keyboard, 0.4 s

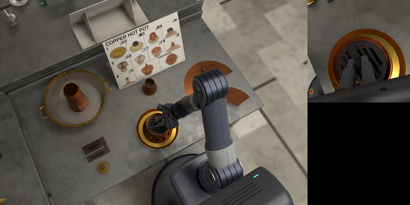R 58 1348 422, -53 84 -11, -19 0 98, 13. Base. Camera 2195, 2 93 37, 100 -3 0

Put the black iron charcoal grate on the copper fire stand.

> f1 z15
